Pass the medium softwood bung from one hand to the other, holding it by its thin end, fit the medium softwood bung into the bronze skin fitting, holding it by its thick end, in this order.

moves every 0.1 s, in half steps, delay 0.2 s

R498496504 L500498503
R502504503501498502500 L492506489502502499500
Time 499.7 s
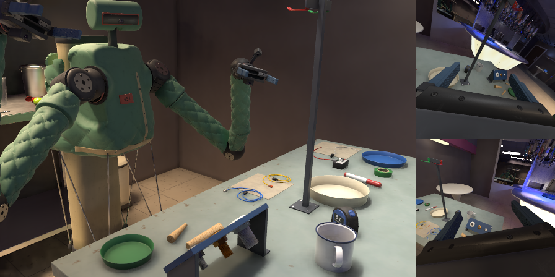C517 R419492452593507465470462412110e345611471 L545535575527507404407475472110e528638692

R508516501501494504500 L478518467506506498500
R516528501502490506500 L463530443511512494500
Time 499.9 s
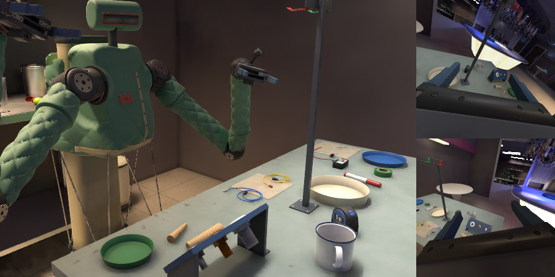C517 R419493452593507465470463412110e345611471 L545535574527507404407475472110e528638692

R520538500502486506500 L453542423514516495500
R523542500503486508500 L449548415516516495500
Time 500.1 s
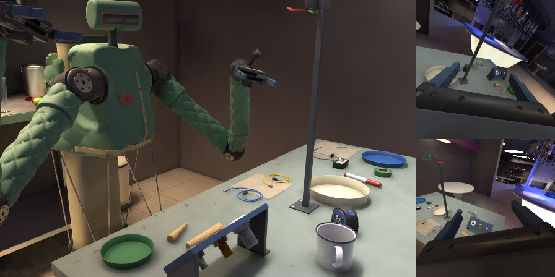C517 R420495452594509468473462411110e345612472 L542538569524510403406477474110e528638690

R523544500504486509500 L447550415515516494500
R522542503503484508500 L446548418515518494500
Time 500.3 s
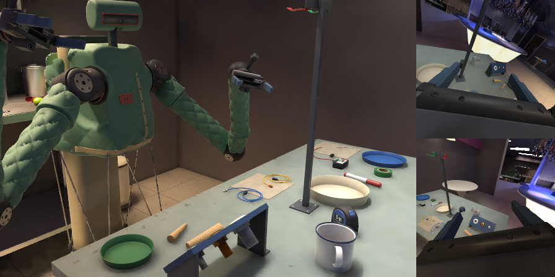C517 R423500452596512473479463410110e346614473 L537543560519515403404480479110e528637687

R522542503503484508500 L446550418517518492488
R524544502504486509500 L448550417517516492500
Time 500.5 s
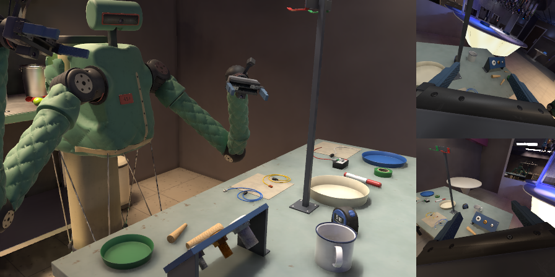C517 R425505451596515478485464408110e346617474 L531549551513520403403484483110e528637681

R524544502504486509500 L449550418516516495478
R522544503503484508500 L447552415516518495500
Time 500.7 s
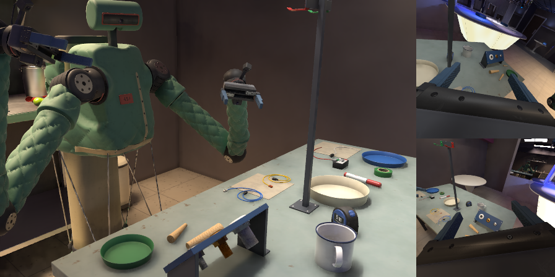C517 R428510451597518484491465407110e347619476 L525554542508526404401487489099e529636676

R521542502503484508494e511522514 L448552417515518494489
R524544502504484509500e510520513 L448554417517518492500
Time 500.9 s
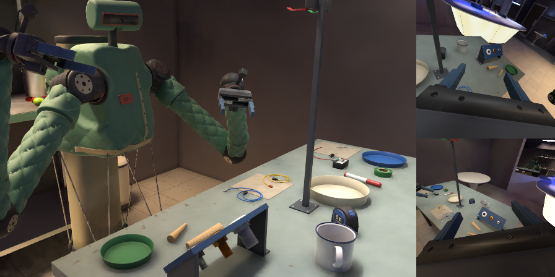C517 R431515451597522489497466406110e347621477 L520560533503531405401489494087e528635671

R522542503504484509488e506518511 L449554418518518494489
R522542503503486508500 L450552420516516495500
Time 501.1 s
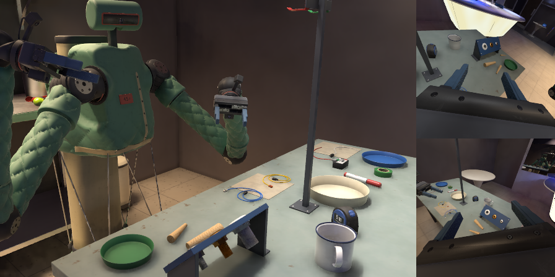C517 R433520451597525496504468405110e348624479 L514566523497537407400492500076e528633665

R522542503503486508495 L451552421515516494489
R524542505504484509500 L450554420515518494500
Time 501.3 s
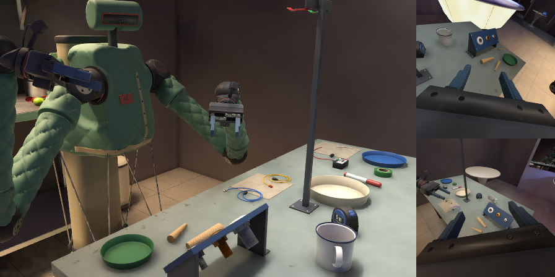C517 R436525451596528502510469405098e348625480 L508572514492543410400494506065e528631658

R522542503504484509494 L450556420515518494492e483482430
R522544503503486508500 L451558421515516494500e479484428
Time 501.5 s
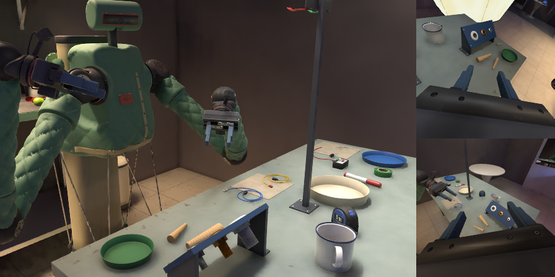C517 R438530451595531507516471406093e348627481 L503578505488548413401497512054e527630652

R522544506503486508495 L453560423517516492500e479480428
R522540506503484508500 L455562426516516495500
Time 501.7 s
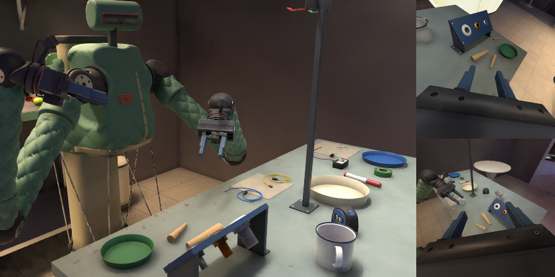C517 R441535451593533513523473406087e348628482 L498585496483554417402498518046e525628645

R524540505503484510496 L455564426516516495500
R521538504503486508500 L462562436515516494500
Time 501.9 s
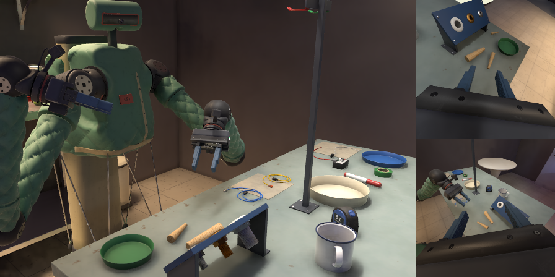C517 R443540451591536519529475407082e349629483 L493592488480559422403499524046e523626638

R518532507502488506500 L468556447512514493500
R515524506502490506500e510506503 L476548461509510496500
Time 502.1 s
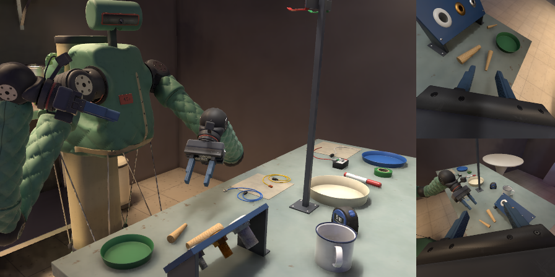C517 R446545451589539524535478409078e348629483 L488599480477564427405499530046e521623631

R511514504501494504500 L485534476506506498500
R506508505 L492518489503504498500
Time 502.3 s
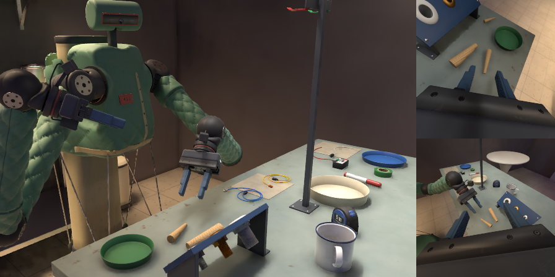C517 R448549451587540529539479410078e349630483 L485606474475568431406500535046e519621626

R501502504501498502497 L496506498
R498496504500500500497 L498500501
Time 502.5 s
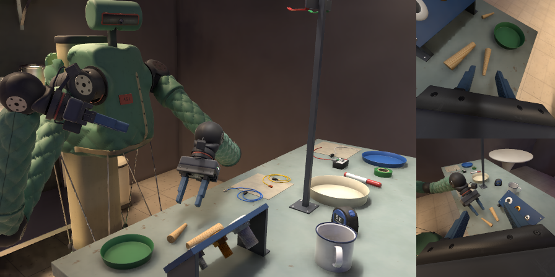C517 R449551451586541530541480411078e350630483 L484609472474570433407500536046e517620623

hold
R500496503500500500500
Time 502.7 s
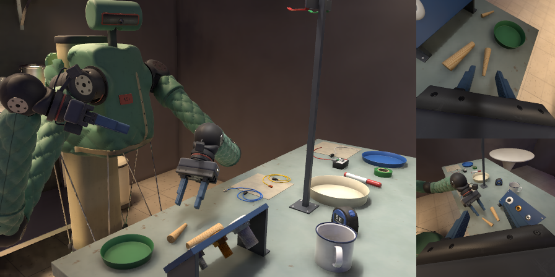C517 R449551451586541531542481411075e350630483 L483610471474570434407500537046e517620622

hold
hold
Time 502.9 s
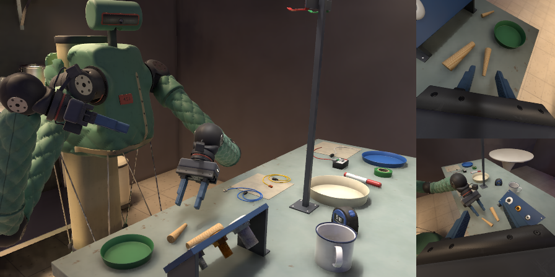C517 R449551452586541531541480411075e349630483 L483610471474570434407500537046e517620623

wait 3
R498494504 L498494504
R498492507 L499492506
hold
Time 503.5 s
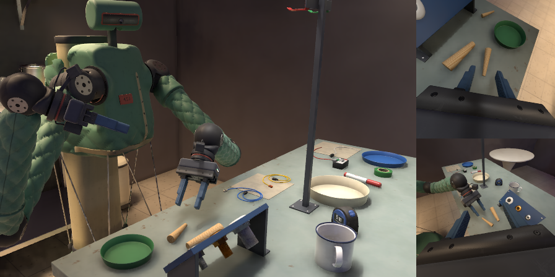C517 R449551451586541531541481411075e350630483 L483610471474570434407500537046e517620623

hold
hold
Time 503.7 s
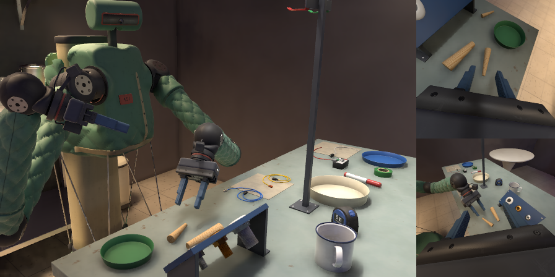C517 R449550452586541531541481411075e349630483 L483609472474570434407500537046e517620623

L495512494500500500495
L492530486500500500489
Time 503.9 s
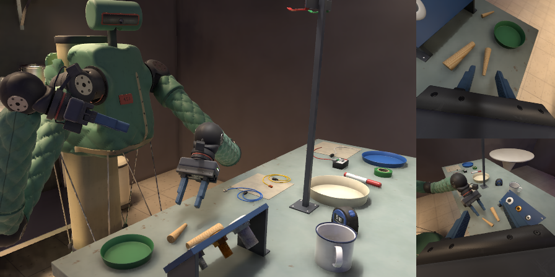C517 R449550452586541531541481411075e349630483 L483609472474570433407500537046e517620623

L490540483e474518485
L490542483500500500497
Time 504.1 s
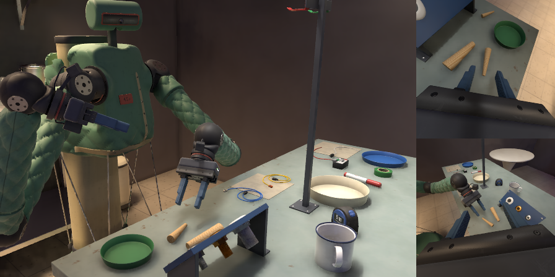C517 R449550452586541531541481411075e349630483 L483610471474570434407500537041e517620622

L491534484
L493524488
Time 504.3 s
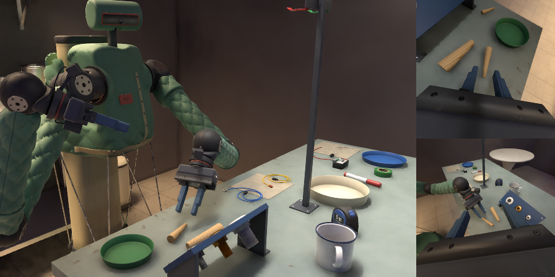C517 R449550452586541531541481411075e349630483 L482615469474570434407500537035e515622622

L494516492
L498510497
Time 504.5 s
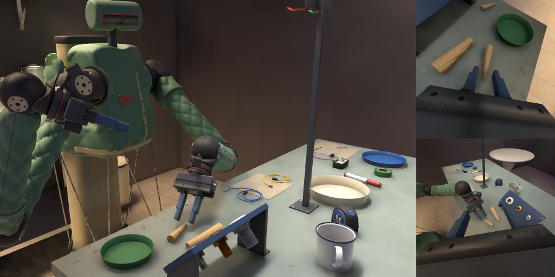C517 R449550452586541531541481411075e349630483 L481619467474570434407500537032e513624621

L500504500
hold
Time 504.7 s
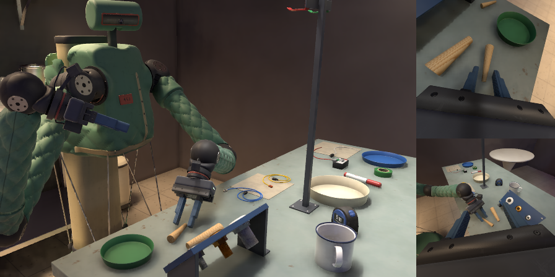C517 R449550452586541531541481411075e349630483 L480622466474570434407500537032e512624620

hold
L498496501500498500479
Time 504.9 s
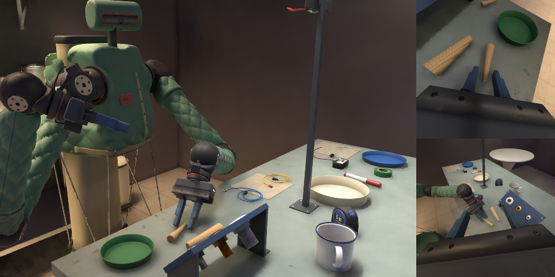C517 R449550452586541531541481411075e349630483 L481623466474570434407500537032e512624620

hold
hold
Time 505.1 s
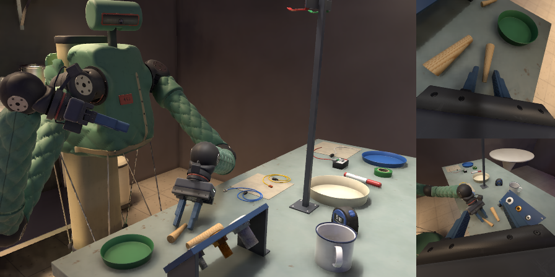C517 R449550452586541531541481411075e349630483 L481623465474570434407500537032e512624620

hold
L498496504500502500497
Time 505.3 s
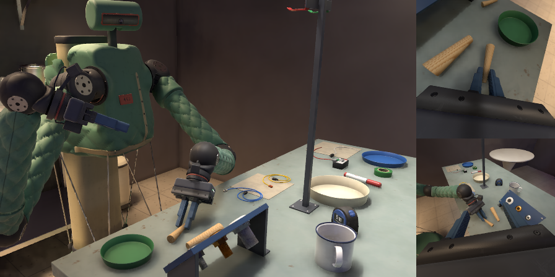C517 R449550452586541531541481411075e349630483 L480623465474570434407500536012e512624620

hold
hold
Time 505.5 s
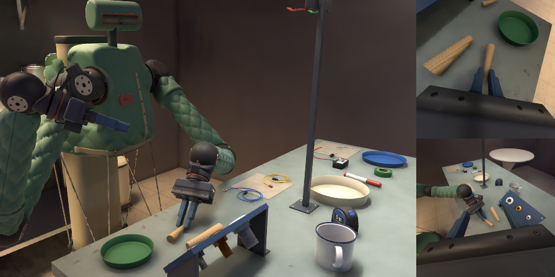C517 R449550452586541531541481411075e349630483 L480623465474570434407500536012e512624620

hold
R510518503501494504500 L500470503497504502500
R522540506503486508495 L498442504491510504500
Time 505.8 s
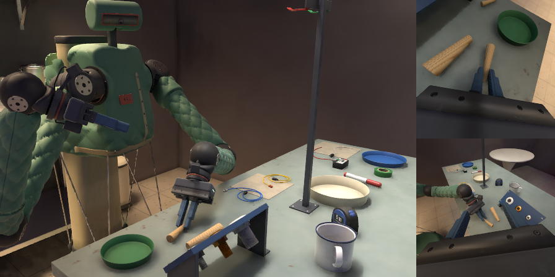C517 R449550452586541531541481411075e349630483 L480623466474570434407500537012e512624620

R533558510506478511500 L497418510486520508500
R541570514505474514483e478482491 L500406517483526510500e506486495
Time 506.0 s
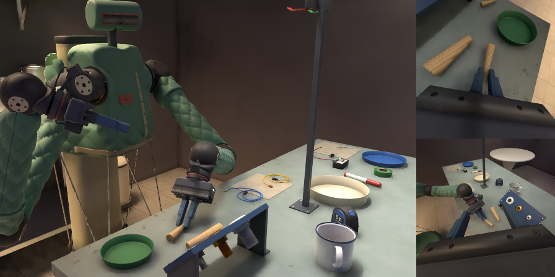C517 R450552452585542532543481412075e349630483 L480621466473570434407500538012e512624620

R544574519506474515500e475476486 L502398526480530513500
R544570525506474515492e500486490 L502398533478530514500
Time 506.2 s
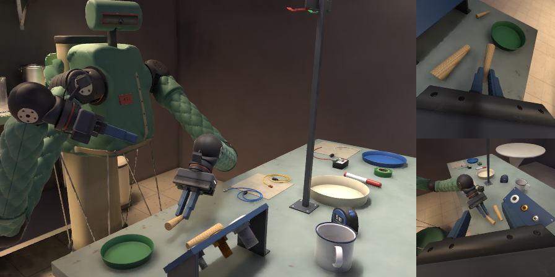C517 R453558453580545540551485415070e350631483 L480613466466566432410499544012e514622620

R543558530505476514500e512488489 L506414538481528512500
R538544534504480512500e493470480 L508430537484524509500
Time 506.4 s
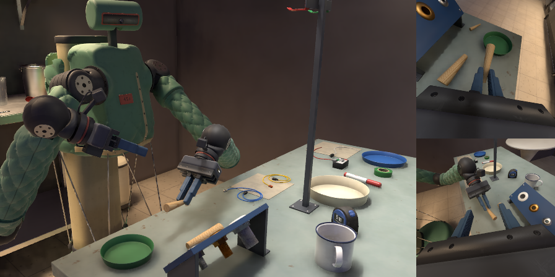C517 R458567454573548548559490420058e346628482 L480602469456559432415499553012e515621621

R527526530503486508500e491472482 L504450529488518507500
R516512521504492505500 L501464522492512506500
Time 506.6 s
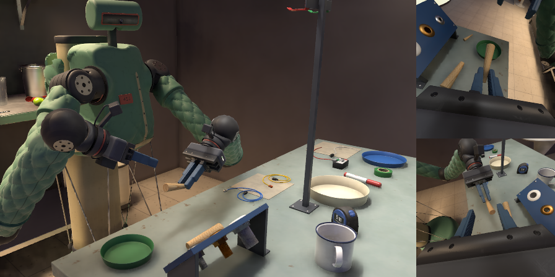C517 R463574457566550556567495426050e348626481 L481593472447552433421499562012e516620622

R507504512501496502500 L501480514
R503500508 L500492507498502501500
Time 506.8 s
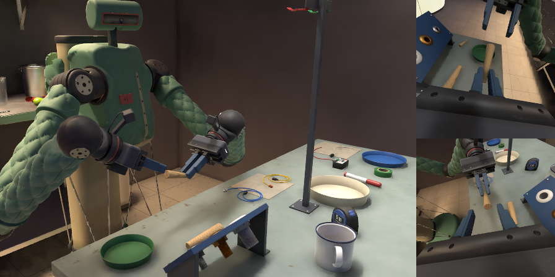C517 R466577460561551561571499430050e346623479 L482588475441548435426500567012e517620623

hold
hold
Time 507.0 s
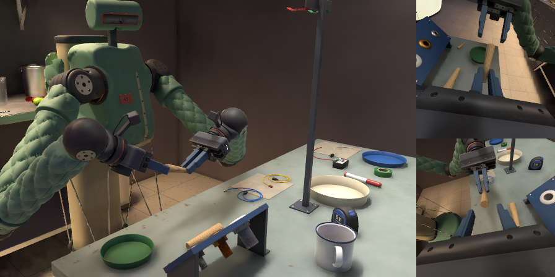C517 R468578461559551562572500431050e346623478 L482586477439546436428500569012e517620623

hold
R510504517500502500493 L500496503
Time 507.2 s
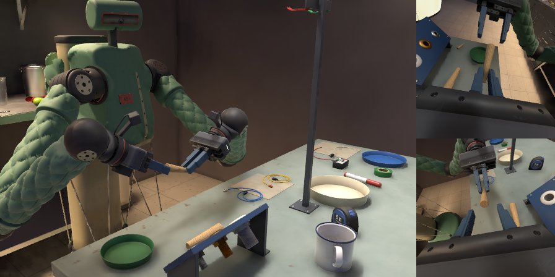C517 R468578462559551562573500431050e347623479 L482586477438546436428500569012e517621623

R524512532500504500486
R530514537
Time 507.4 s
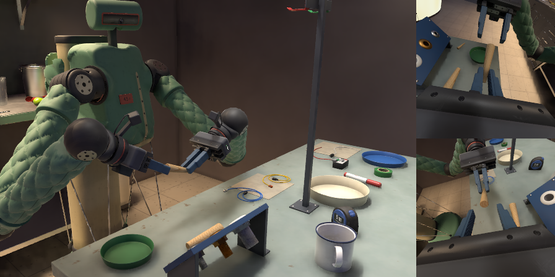C517 R468578462559551562572500431050e347623479 L482586477438546436428500569012e517621623

R528512534500502500486
R520508527500502500500
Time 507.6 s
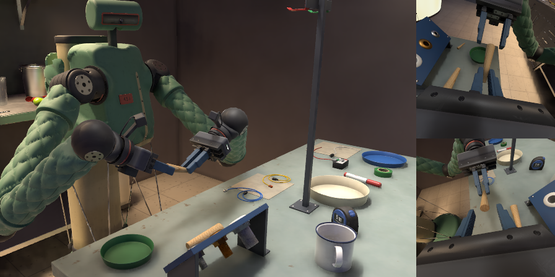C517 R471581465560551561571500430038e347624479 L482586477438546436428500569012e517621623

R513506518
hold
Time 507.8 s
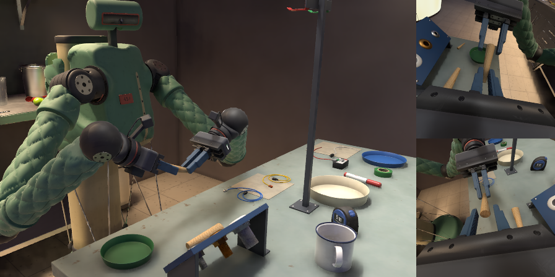C517 R474582469560551561571500430034e349626480 L482586477438546436428500569012e517621623

hold
R500496503500500500466
